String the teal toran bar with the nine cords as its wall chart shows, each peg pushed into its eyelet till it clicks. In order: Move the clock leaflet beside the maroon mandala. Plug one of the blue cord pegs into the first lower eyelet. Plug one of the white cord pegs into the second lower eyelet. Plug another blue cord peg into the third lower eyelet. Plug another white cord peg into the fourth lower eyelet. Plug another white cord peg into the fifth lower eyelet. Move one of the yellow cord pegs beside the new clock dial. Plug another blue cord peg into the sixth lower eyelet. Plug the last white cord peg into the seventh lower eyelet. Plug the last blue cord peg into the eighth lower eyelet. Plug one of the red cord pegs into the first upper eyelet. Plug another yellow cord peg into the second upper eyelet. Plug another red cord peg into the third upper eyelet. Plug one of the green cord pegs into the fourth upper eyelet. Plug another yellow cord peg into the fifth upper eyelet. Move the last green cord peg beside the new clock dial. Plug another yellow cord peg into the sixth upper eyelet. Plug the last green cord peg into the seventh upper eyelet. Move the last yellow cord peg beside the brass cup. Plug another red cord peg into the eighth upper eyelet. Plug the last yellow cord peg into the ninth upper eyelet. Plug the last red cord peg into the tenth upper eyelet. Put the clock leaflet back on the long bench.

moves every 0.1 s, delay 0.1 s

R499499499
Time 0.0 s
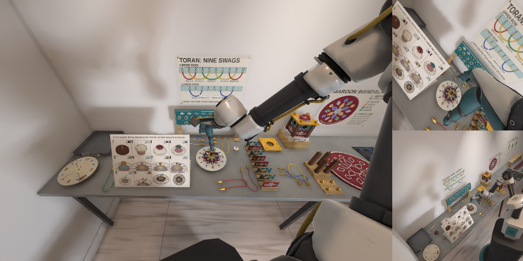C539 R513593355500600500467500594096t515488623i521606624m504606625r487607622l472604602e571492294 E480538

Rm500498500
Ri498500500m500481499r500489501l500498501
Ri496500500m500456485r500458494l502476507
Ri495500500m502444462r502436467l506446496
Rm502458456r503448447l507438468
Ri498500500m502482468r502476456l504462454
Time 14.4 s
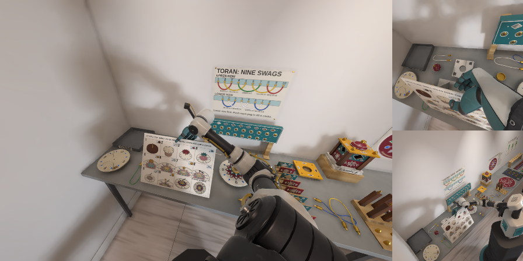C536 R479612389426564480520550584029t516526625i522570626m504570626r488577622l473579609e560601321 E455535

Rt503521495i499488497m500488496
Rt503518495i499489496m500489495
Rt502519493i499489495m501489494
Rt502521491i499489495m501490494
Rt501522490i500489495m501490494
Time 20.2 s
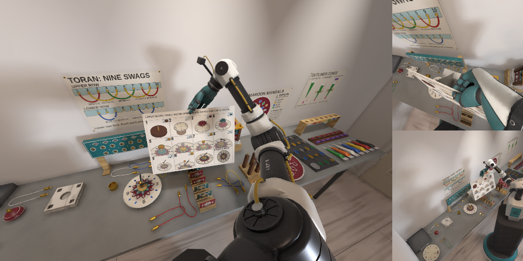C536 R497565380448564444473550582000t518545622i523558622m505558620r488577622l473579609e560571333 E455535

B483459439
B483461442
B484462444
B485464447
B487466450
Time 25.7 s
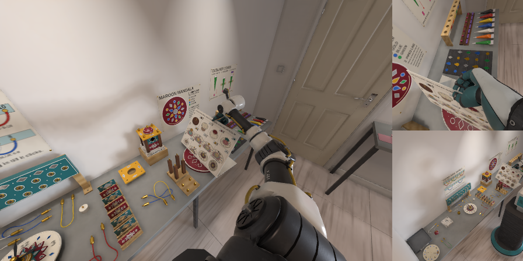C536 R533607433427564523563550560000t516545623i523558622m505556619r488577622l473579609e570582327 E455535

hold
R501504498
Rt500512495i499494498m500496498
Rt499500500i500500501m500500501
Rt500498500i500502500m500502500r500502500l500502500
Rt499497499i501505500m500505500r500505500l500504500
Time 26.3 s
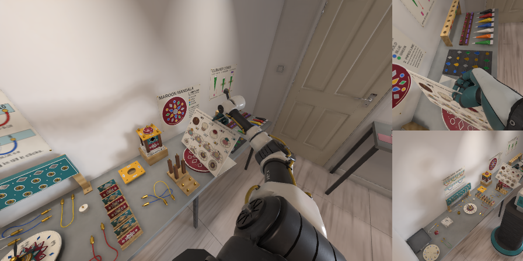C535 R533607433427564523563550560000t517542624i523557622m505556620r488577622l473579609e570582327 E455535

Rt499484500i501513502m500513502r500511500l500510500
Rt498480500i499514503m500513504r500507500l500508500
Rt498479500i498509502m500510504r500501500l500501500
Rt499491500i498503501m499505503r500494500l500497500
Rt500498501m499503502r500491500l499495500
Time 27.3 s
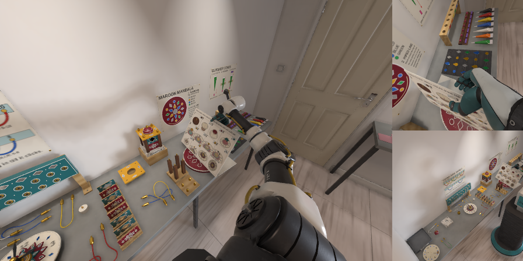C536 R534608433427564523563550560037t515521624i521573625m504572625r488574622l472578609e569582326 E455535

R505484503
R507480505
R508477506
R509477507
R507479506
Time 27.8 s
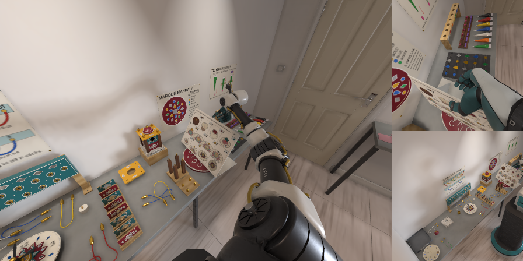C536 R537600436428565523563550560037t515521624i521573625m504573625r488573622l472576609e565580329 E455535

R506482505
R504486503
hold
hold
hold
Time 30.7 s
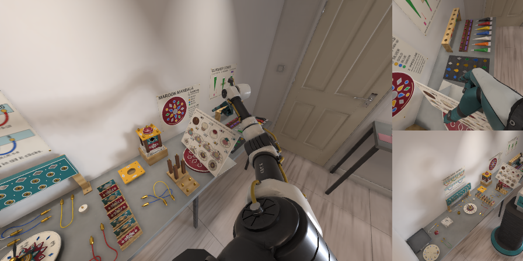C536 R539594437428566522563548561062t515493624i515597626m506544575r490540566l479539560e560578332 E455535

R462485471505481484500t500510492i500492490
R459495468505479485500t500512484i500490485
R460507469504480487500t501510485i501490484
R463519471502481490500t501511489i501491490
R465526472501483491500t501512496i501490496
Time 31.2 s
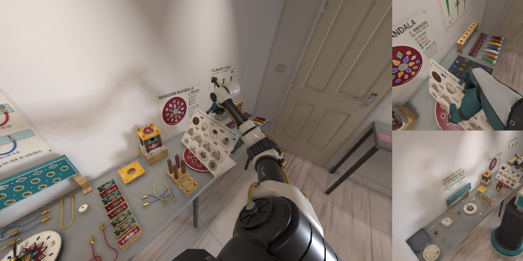C536 R523591425441580509552529581033t516514611i516579612m506544575r490540566l479539560e563582330 E455535

R467533473500483493500i501490499
R468537473500484494500t501508500i501495500
R469539472500484495500t500503500i500498500
R471538472500485496500t500498499i501496498m500500499r500500499l500500499
R477532476500487497500t500498500i500497500r501500500
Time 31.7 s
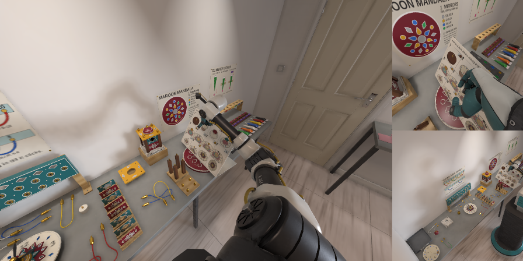C536 R507608412451587495531523592014t517527607i517569608m506544575r490540566l479539560e562592326 E455535

R483524482501491498500t500501500r500500501
R491512490501495499500t500501499i500499500r500500501
R496504495t500508497i501492497m500500498r499500498l501500498
Rt500502499i500498499m500500501r500500499l501500500
Rt501505499i501496499m500500498r500500498l500500499
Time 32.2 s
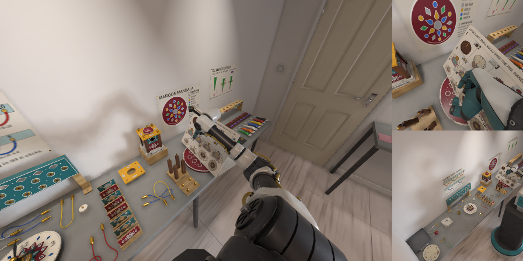C536 R500619405455589489519522596011t517527606i518564607m506543573r490540566l479539559e561598322 E455535

Rt500498502i499505502m500500502r500500501l500500501
Rl500500501
Ri499504501
R499498500t500499500
hold
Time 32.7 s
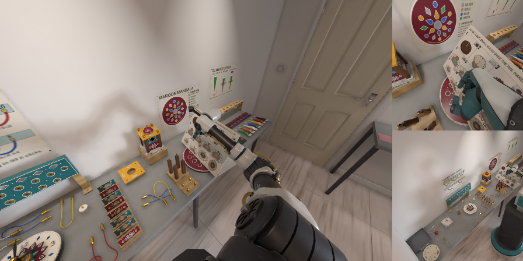C536 R500619405455588489519522596011t517529607i517566608m506543574r490540566l479539559e561598322 E455535

hold
hold
B500501500
B500508500
B499522500
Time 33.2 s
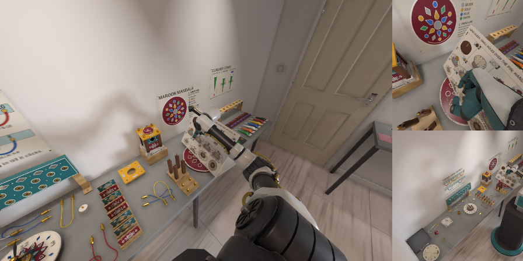C536 R500619405455588489519522596011t517528606i517566608m506543575r490540566l479539559e560599322 E455535

B498537499
B497549499
B497556499
B496558500
B497553500
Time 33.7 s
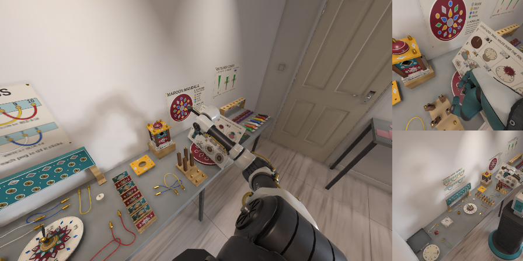C536 R499618404455589489519521596011t517528606i517566608m506543575r490540566l479539559e562599325 E455535

R504501503499500500500 B497544499
B498531499
B499515500
hold
hold
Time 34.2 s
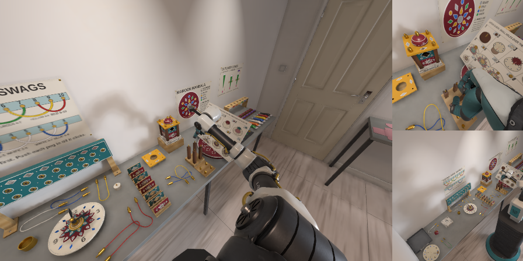C535 R501618406455589489519522596011t517528606i517566608m506543575r490540566l479539559e562598324 E455535

hold
R498497497
hold
hold
hold
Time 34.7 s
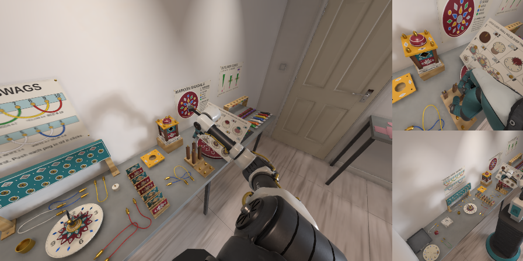C536 R500618405455589488519522596011t517528606i517566608m506543575r490540566l479539559e560599322 E455535

hold
hold
hold
hold
R492502491502497499500
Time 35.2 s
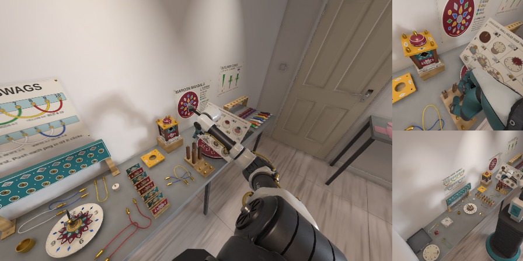C536 R500619405455588488519522596011t517528606i517566608m506543575r490540566l479539559e560598322 E455535

R483508482503493498500
R473515471505488498500
R467519465506485498500
R465523461507484499500
R466526460507484500500
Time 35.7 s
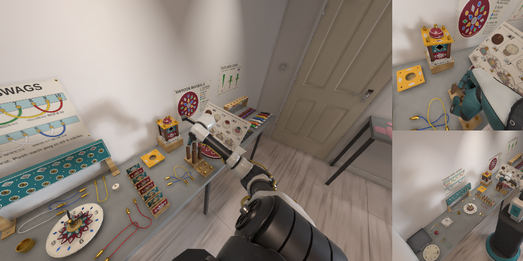C536 R490625395460591488504515599011t517528606i517566608m506543575r490540566l479539559e558605318 E455535

R471528462506486500500
R474531464505487501500
R477534466504489501500
R479538467503489502500
R480543466503490502500
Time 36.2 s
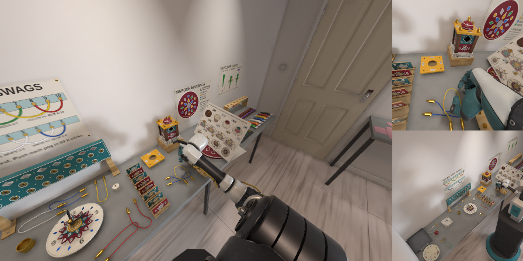C536 R477640378462591487482506598011t517528606i517566608m506543575r490540566l479539559e552620304 E455535

R481546466503491502500
R482546466503492501500
R484541469503493501500
R487534474502495501500
R491524481502496501500
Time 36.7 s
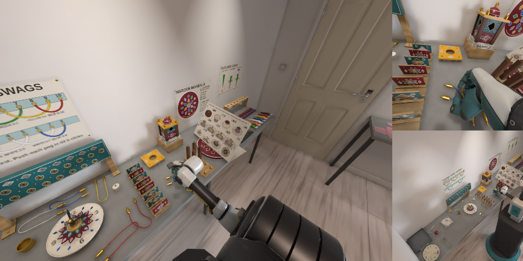C535 R469661363462591486469501595011t517528606i517566608m506543575r490540566l479539559e545631286 E455535

R495512489
hold
hold
hold
hold
R497505503500497499500
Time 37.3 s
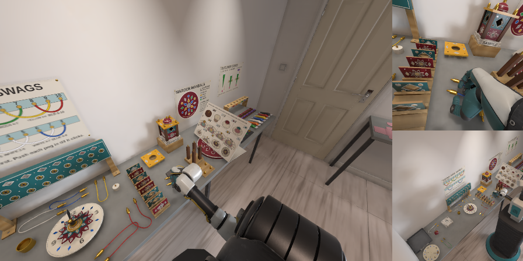C535 R467666359461591486466500594011t517528606i517566608m506543575r490540566l479539559e543633279 E455535

R495511506500495499500
R494514507500494500500
R494513505500495500500
R495512503500496500500
R496511502500497500500
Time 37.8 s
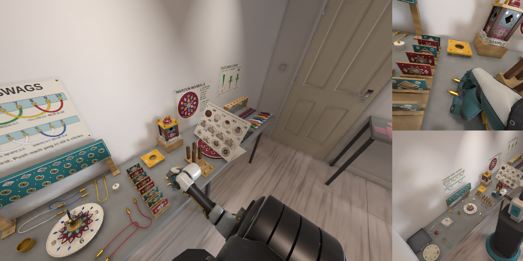C536 R465672362463591483459500591011t517528606i517566608m506543575r490540566l479539559e541633282 E455535

R497510501
R497508500501499500500
R498507499
R498506498
R499504499
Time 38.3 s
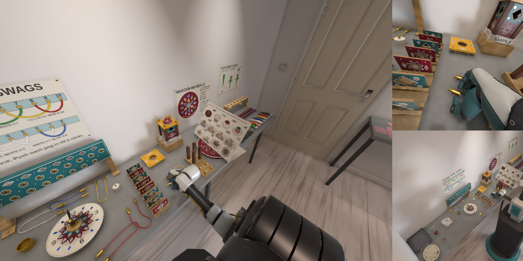C535 R464677362463591483457500590011t517528606i517566608m506543575r490540566l479539559e538633283 E455535

R499502499
R499502499
R499502499
hold
Rt500499501
hold
Rt500504501i500495501
hold
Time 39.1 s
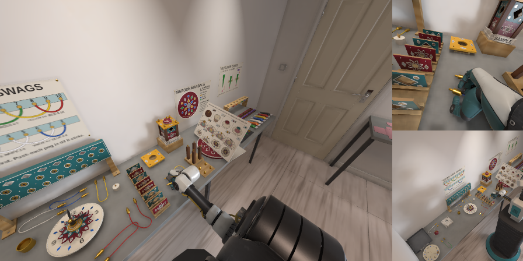C535 R464677363463591483457499590011t517528606i517566607m506543575r490540566l479539559e538633283 E455535

Ri501495500
Rt500503500i501495500
Ri501495500
Rt499498500i500495500
Rt500499500i500499499
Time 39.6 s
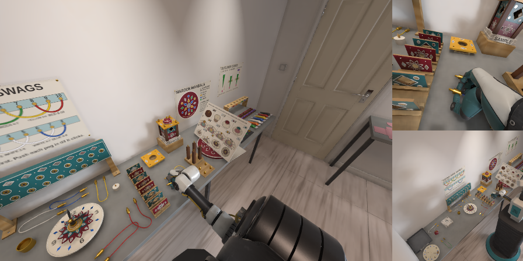C535 R464677363463591483457499590003t518533606i519558608m506543575r490540566l479539559e538633283 E455535

Rt500503498i501496497m500500498r500500498l500500499
Rt500508497i501494496m500500497r500500497l501500497
Rt500508497i501493497m500500497
R501497499t500508497i501491496m500500497r500500497l501501497
R502490500m500500497r500500497l501500498
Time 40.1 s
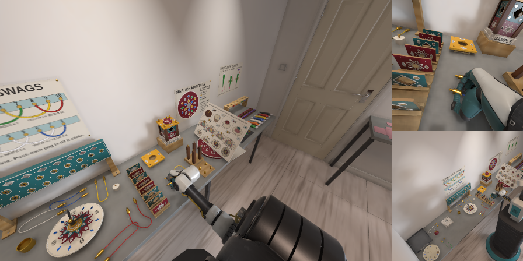C535 R464677363463591483457499590001t518534605i519557607m506543572r490540563l479539557e538633282 E455535

R502482502t500507498i501493497m500500497l500500498
R500474503500501501500t500504498i501495498m500500497r500500497l500500498
R498469503498501502500t500503499i501496499m500500497l500500498
R495465503497502503500i501496498m500500497r500501497l500501498
R494460504497503503500m500500497
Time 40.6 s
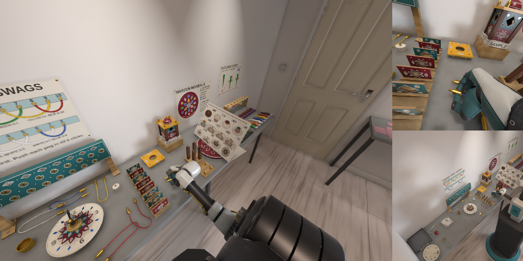C535 R464668364462591482458500591001t518534606i519557608m507544567r490540559l479540553e540632284 E455535

R493454503496503504500m500501498l500501499
R494446503496503504500
R493440501496503504500m500501499r500501499l500501499
R492437499495504505500
R490434498494505506500r500501499
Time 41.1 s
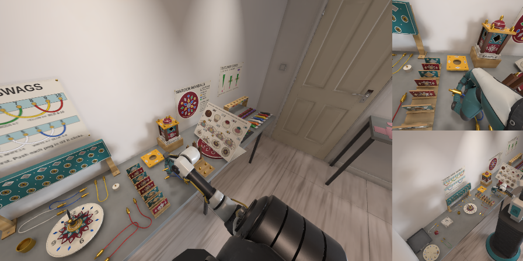C536 R461644365455587479463503593002t518534606i519557608m507545564r490541557l478541552e541629292 E455535

R490431498494506507500r499502499
R490432497494506507500t501504498i501494497
R491433498495506507500t501505497m500500499
R492435498495507507500t501504498
R493437501496508507500t500503499i500496498
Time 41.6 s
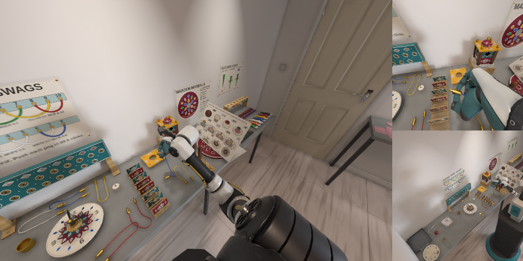C536 R456613364443579477472508596002t518534606i519557608m507545563r490543556l478542551e538623305 E455535

R493437504496511508500
R494438507497512509500
R494438507497512511500i501495497m500500501
R495442507497512511500
R496449506497511510500
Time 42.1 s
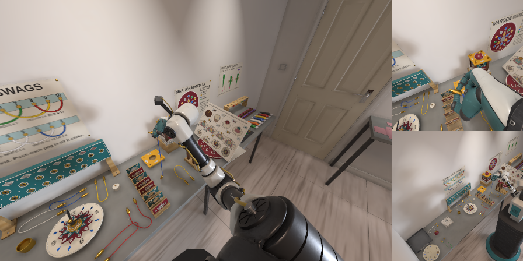C536 R453584368428568484488511599002t518534606i518557608m507545563r490543556l478542551e528615317 E455535

R497456506497510509500
R497462507498510508500t501505498i501494497m500500499
R498466507498509508500t501506497
R498471506498508507500i502493496
R499475505498507506500t501508496i502492495
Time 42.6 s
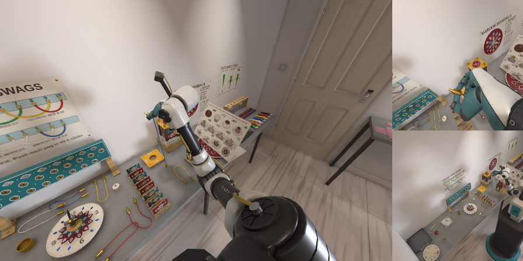C536 R452565372418557494503514599002t518534606i518557608m507545563r490543556l478542551e517607323 E455535

R499481504499506505500i502491495
R499487502r500500499
hold
hold
hold
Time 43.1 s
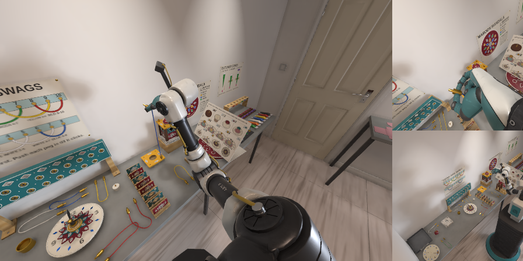C536 R451558374414552499508516598001t518534606i520557608m507545563r490543556l478542551e512604324 E455535

hold
hold
hold
R499498497
hold
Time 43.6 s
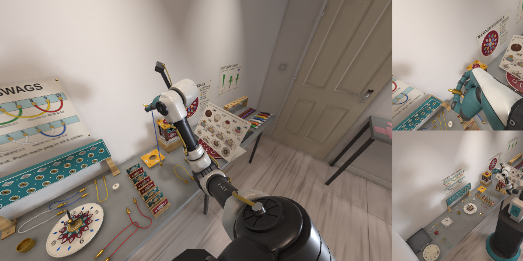C536 R451558374414552499508516598001t518534606i520557608m507545563r490543556l478542551e512604324 E455535

hold
hold
hold
hold
hold
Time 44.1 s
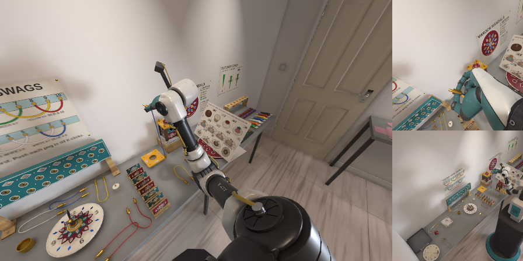C536 R451558374414552499508516598001t518534606i520557608m507545563r490543556l478542551e512604324 E455535

R500498498
hold
hold
hold
hold
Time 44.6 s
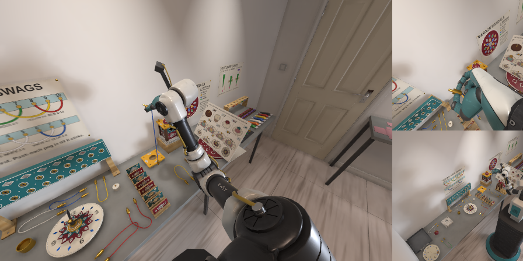C536 R451558374414552499508516598001t518534606i520557608m507545563r490543556l478542551e512604324 E455535

hold
hold
hold
hold
hold
